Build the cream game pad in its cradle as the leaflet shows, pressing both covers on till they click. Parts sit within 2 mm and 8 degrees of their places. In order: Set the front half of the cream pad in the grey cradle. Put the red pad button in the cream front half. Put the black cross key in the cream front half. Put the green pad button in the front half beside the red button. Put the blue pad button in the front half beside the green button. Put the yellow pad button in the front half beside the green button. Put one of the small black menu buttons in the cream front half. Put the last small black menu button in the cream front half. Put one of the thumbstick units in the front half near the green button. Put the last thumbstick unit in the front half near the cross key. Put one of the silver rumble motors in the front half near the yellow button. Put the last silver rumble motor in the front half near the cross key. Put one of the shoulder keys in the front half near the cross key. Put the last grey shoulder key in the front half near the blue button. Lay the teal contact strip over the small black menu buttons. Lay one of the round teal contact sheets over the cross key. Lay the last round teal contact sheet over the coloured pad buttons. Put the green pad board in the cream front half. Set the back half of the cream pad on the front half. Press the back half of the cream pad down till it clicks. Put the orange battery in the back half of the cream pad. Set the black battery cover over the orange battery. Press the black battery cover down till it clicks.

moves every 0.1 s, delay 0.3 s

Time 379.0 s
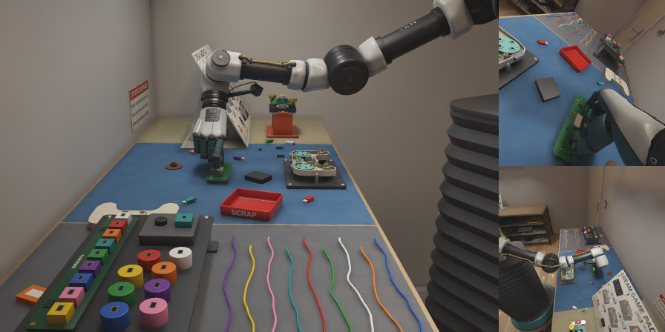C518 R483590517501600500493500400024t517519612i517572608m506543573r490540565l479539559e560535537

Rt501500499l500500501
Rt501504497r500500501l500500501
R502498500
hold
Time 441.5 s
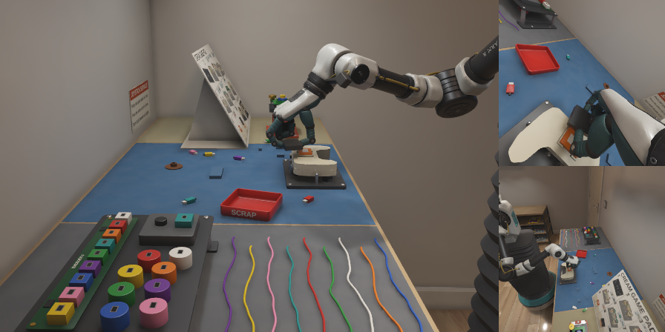C518 R527578514500600501401500487023t517520606i517573608m506544566r490541559l479540554e627548536

R502502500
hold
hold
hold
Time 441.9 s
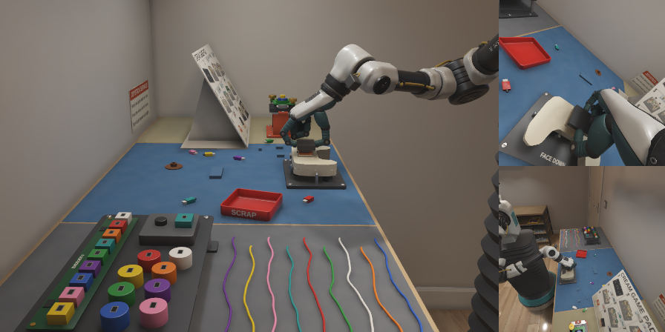C518 R535579517500600501400500504023t517520606i517573608m506544566r490541559l479540554e635542542

hold
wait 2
R499499498
hold
hold
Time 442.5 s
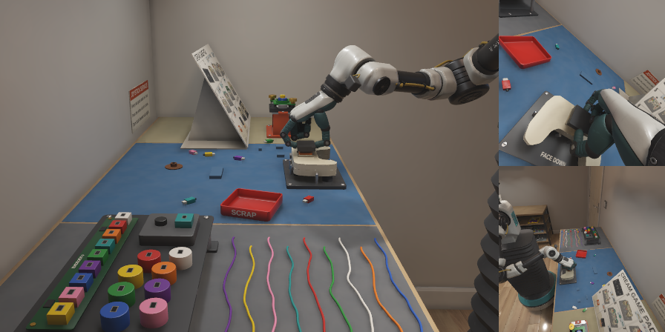C518 R535579517500600501400500504023t517520606i517573608m506544566r490541559l479540554e635542542

hold
R500503499499500500500
R500506500
R500506499
R500503499
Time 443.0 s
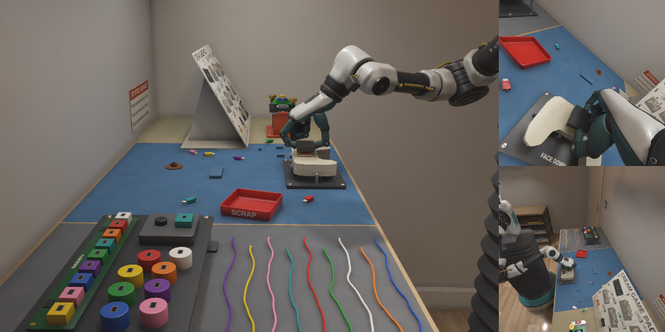C518 R534579516500600501400500504023t517520606i517573608m506544566r490541559l479540554e634543541

R500502498
R500502499
hold
hold
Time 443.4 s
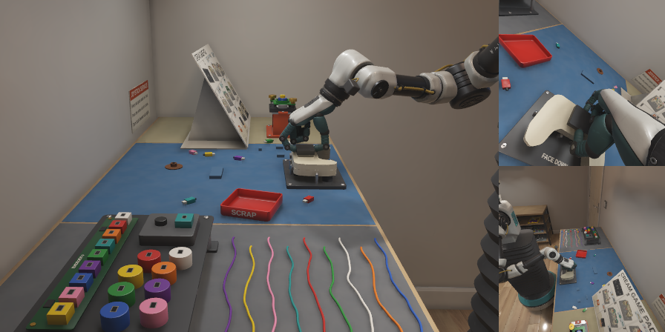C518 R534581517500600500400500504023t517520606i517573608m506544566r490541559l479540554e635545540

hold
Rt500501500i500498499
Rt500500499i500499500
Rt500498500i500502500
Rt499497500i500502500
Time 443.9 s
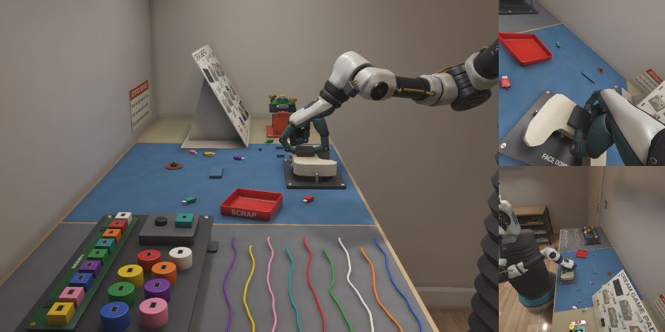C518 R534582517500600500400500504023t517520606i517573608m506544566r490541559l479540554e635545540

Ri500502500
Rt500499500
Rm500500504r500500502l500500502
Rm500500505l500499504
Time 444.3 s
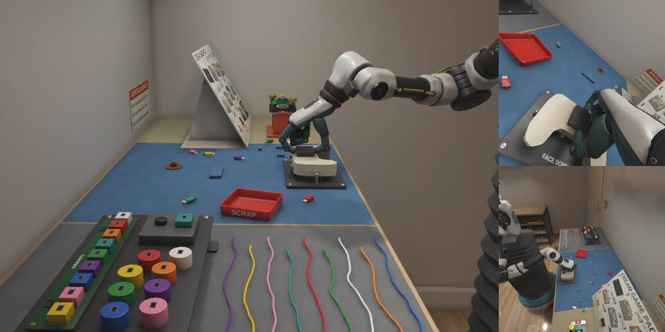C518 R534582517500600500400500504026t517519606i517575608m506544566r490541559l479540554e635545540

Rt499500500m500500506
Rm500500504r500500502l501499503
Rr500500502
R500497499r500500502
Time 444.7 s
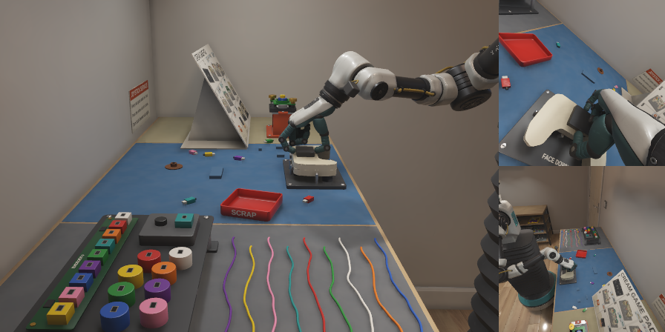C518 R534582517500600500400500504027t517518606i517576608m506544571r490541561l478540557e635545540

R501489499m500500501r500500502l500500501
R501480499r500500502
R500473499
R499472499i499500500r500499501
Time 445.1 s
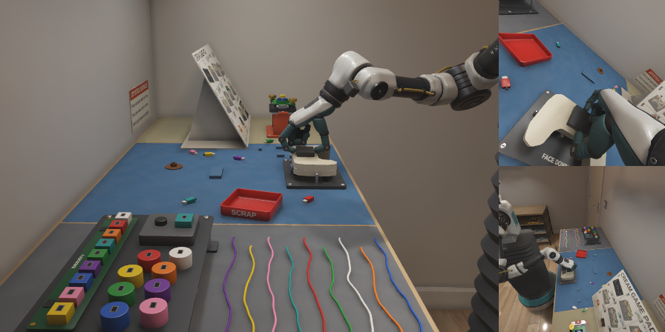C518 R534582517500600500400500504027t516518606i517576608m506544574r490541563l479539559e635545540

R499477498r500499501
R500483498
R500490498
R499493499500500501500
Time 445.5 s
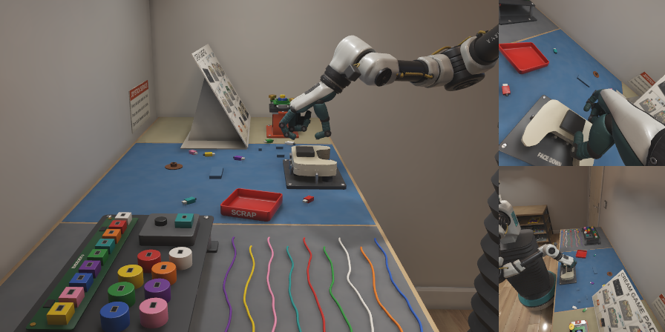C518 R534573517500600500400500504027t516518606i516576608m506544574r490541565l478539560e633535547

hold
hold
hold
Rt504502501i500503502m500500501
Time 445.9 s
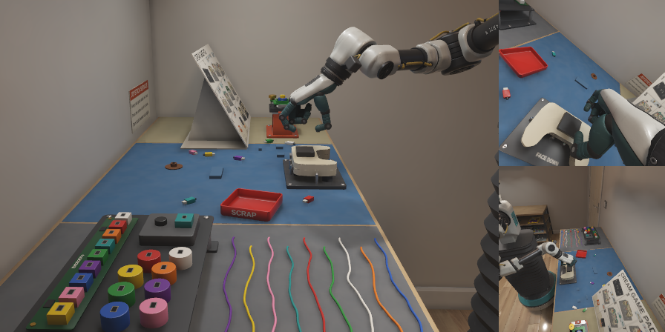C518 R534569517500600500400500504027t516518606i516576608m506544574r490540566l479539560e632526551

Rt527515504i500518507m499499515r500499505l500500501
Rt546535497i503542505m498529545r498509535l499501516
Rt547554483i505557491m497582544r494551554l493522540
Rt525562470i509542487m499602514r493595531l483565536
Rt495555468i508522488m500576486r493589501l481579509
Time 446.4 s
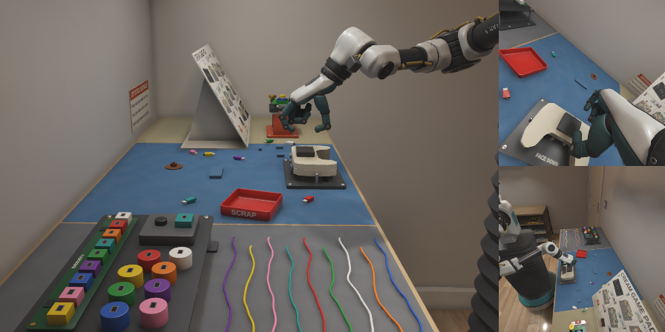C518 R534569517500600500400500504026t524521609i516581611m506543578r490540567l478539560e632525552

Rt486533479i506510491r499551482l487560486
Rt489513492i501502498m501506495l497524485
Rt497495505i494480517m500480511r501494504l500504496
Rt494478513i491448527m499433515r502456516l502481512
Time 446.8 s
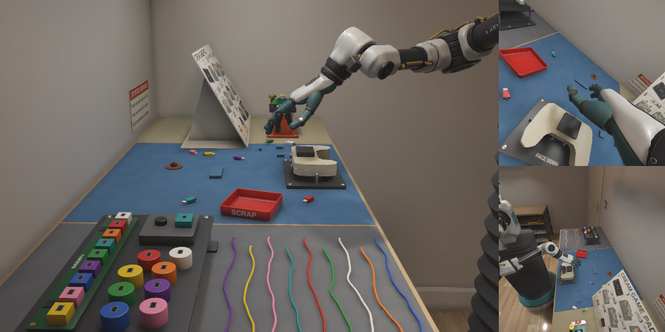C518 R534569517500600500400500504036t571588583i524638603m504640614r483624614l463597603e632525552

Rt482464513i492422520m501405482r505414497l511439511
Rt470456502i497436507m502423457r507416459l516423482
Rt472463494m503464457r506450447l514443462
Rt482478493i500492498l509478465
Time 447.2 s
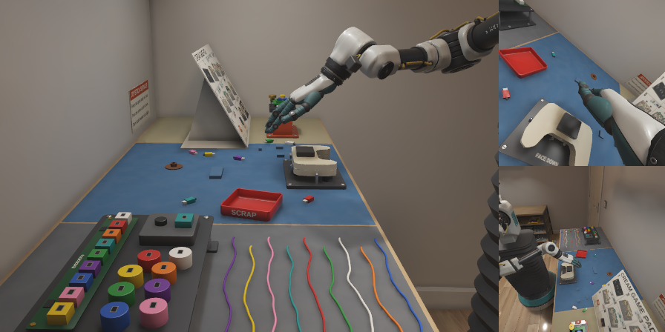C518 R534569517500600500400500504018t559598578i522628612m504634617r483633608l460619589e632525552

Rt492491497i500497499m500498493l504497485
Rt496498497m500500495r500500497l501499494
R499502499t498499498l500500496
R499508498l500501497
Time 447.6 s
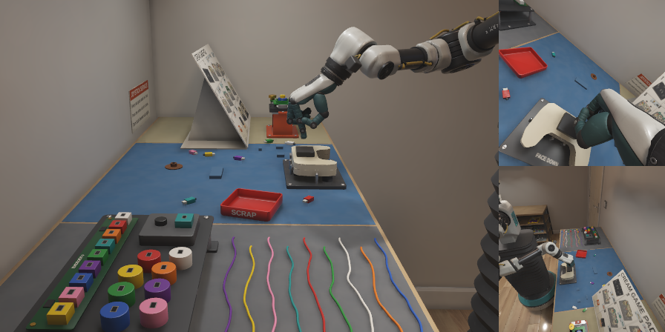C518 R534569517500600500400500504000t528547585i517550625m506543579r490540569l477539567e632525552

R499513498l500501498
R500514498t499500498
R500512498
R500509499t499500499
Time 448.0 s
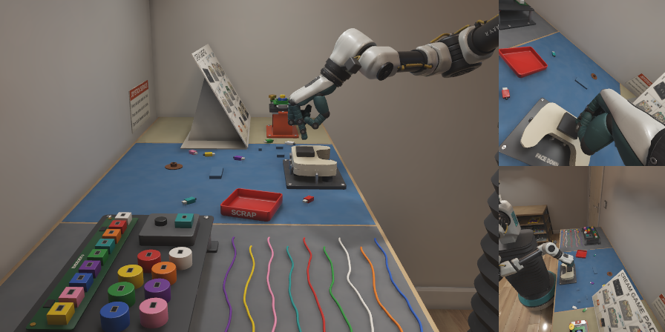C518 R534571517500600500400500504000t523544582i517547624m506543575r490540566l478538561e632529550

R500506499t499501500
R501506499i500502501
R501508499
R501510499
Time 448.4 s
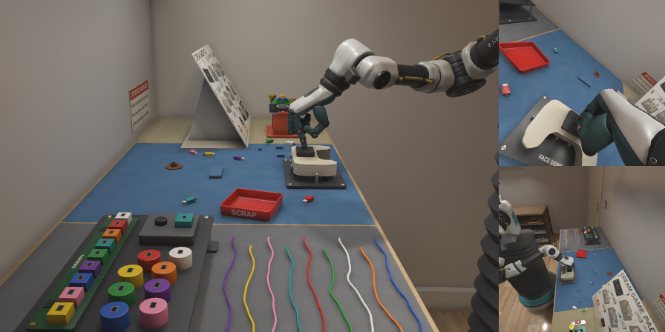C518 R534576516499600500400499504000t522544580i517546624m506543575r490540566l478539560e634538545

R501511499500501498500i499504501
R502513499
R503514499
R503515499500500498500i499504502
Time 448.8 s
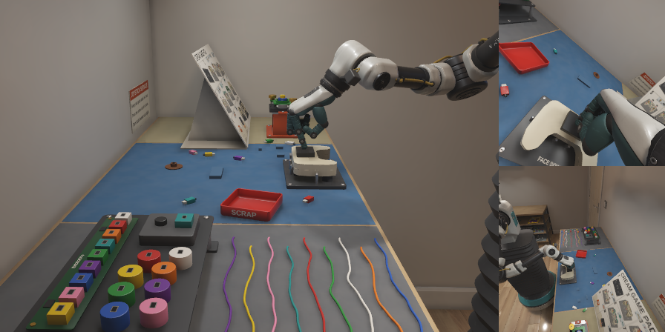C518 R533576516498600500400498504000t522544581i518545624m506543575r490540566l478539560e634540543

R503517499
R504518499i499505502
Ri499507502
Ri499508503
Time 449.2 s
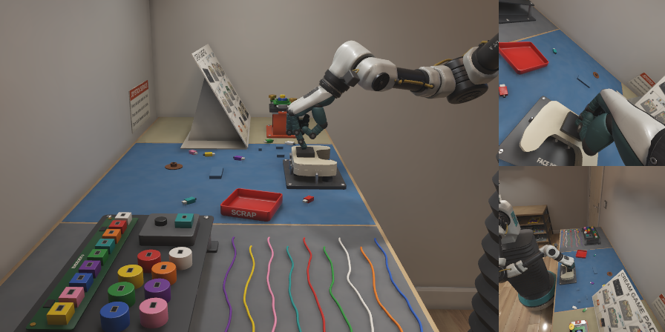C518 R533576516498600500400498504000t521544581i518544623m506543575r490540566l478539560e633542542

R504516499i498508503
R505511499i498509503
R504506499
R503501499i498511503
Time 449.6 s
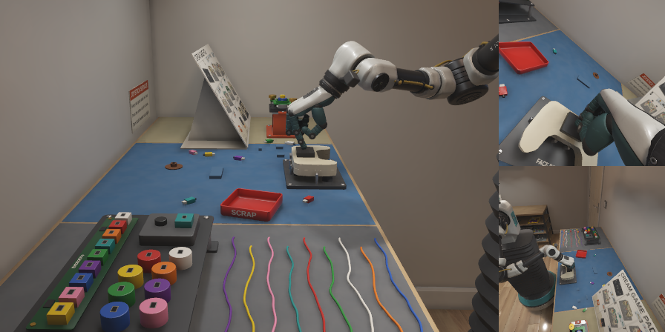C518 R533576516497600501400497504000t521544581i518543622m506543575r490540566l478539560e633542542

R501495499
R501488499i498510503
R501483499i498509502
R501483499i500499500
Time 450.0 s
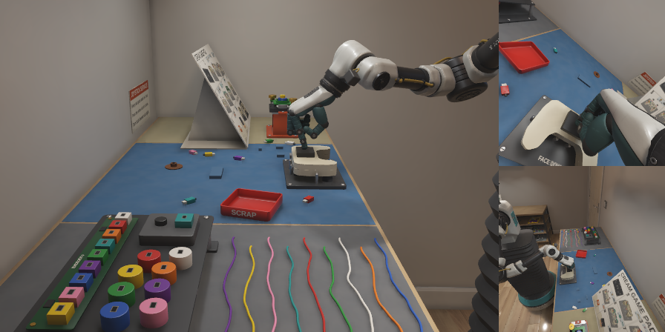C518 R534576516499600500400499504000t521544580i518545624m506543575r490540566l478539560e633540543

R501486499i501496499
R501491499i501496499
hold
hold
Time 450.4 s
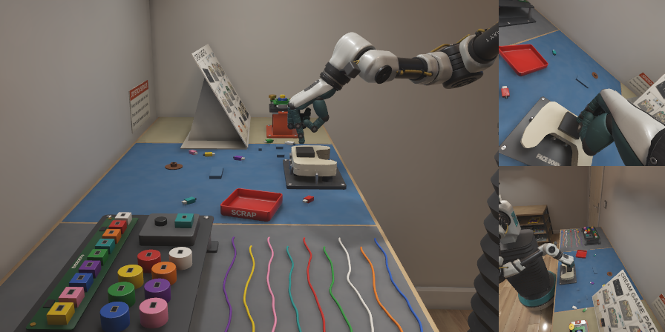C518 R534572517500600500400500504000t521544581i516553626m506543575r490540566l478539560e632532548

hold
R498490494
R495481490
R492479484
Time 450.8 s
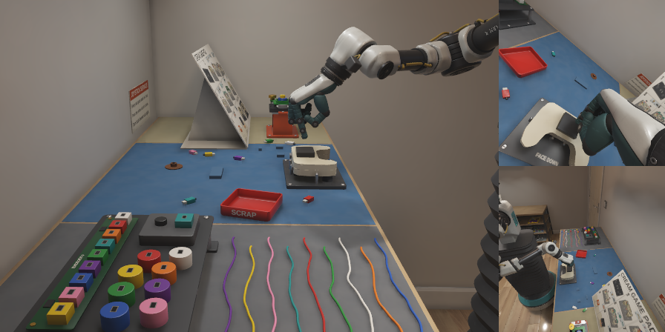C518 R534569517500600500400500504000t521544581i517548625m506543575r490540566l478539560e632526551

R491484480
R490487477
R490485475
R492480469
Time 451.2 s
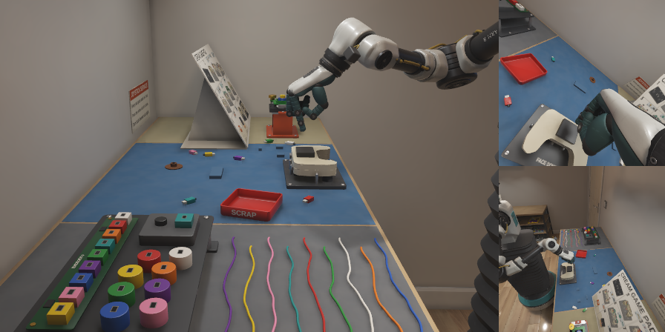C518 R532564513500600500400500504000t521544581i517548625m506543575r490540566l478539560e629534547

R497476466
R506474472
R513478483
R515483492
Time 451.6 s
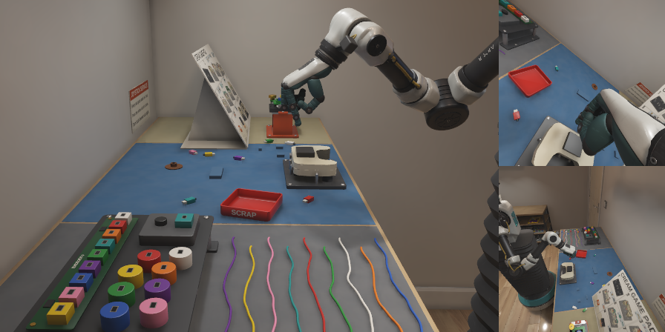C518 R529558503500600500400500504000t521544581i517548625m506543575r490540566l478539560e617554526

R511489496
R507494498
R503496498
hold
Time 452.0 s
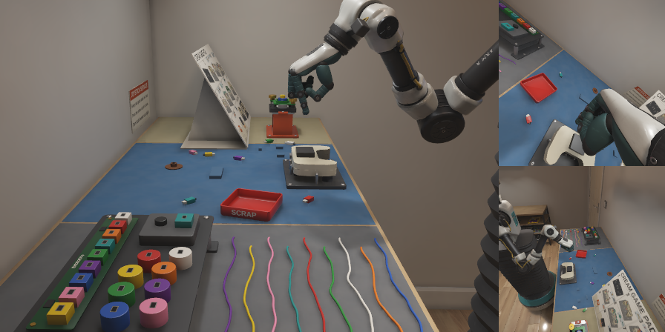C518 R533550497500600500400500504000t521544581i517548625m506543575r490540566l478539560e610559514

hold
hold
Ri500501500
Rt499499511i499511503m500500506r500500502
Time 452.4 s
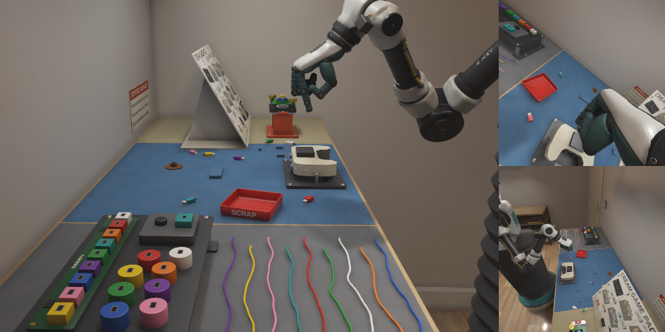C518 R534549497500600500400500504000t521544581i517548625m506543575r490540566l478539560e610558515

Rt497488533i498532505m499507526r499500518l501498508
Rt495462543i499547502m498531545r498515543l500504532
Rt495450530i503541498m498556542r497546552l496532547
Rt497456510i505528495m499550523r498560535l496563534
Rt499476499i503514496m500533505r499549512l496555512
Rt499490498i502507498m500514499r500525500l496531496
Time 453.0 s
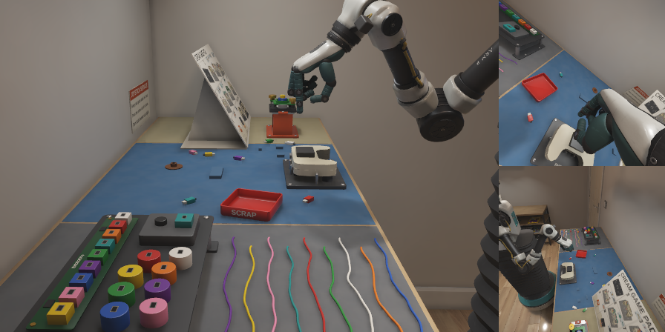C518 R534549497500600500400500504016t519533613i516577629m505551602r489540587l476535572e610558515

Rr500511498l499511495
Rm500503500
Rt500499500l499507496
hold
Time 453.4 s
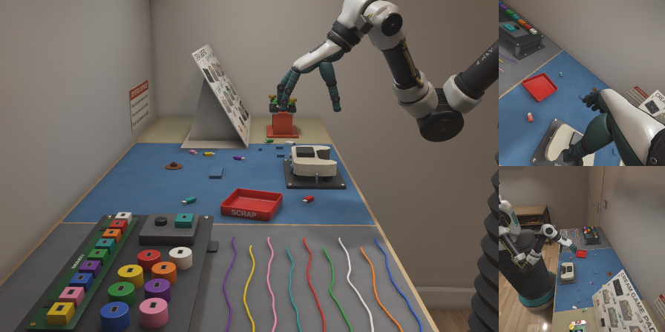C518 R534549497500600500400500504096t515489623i520605624m504603625r487602623l473596607e610558515

Rl499503498
hold
hold
hold
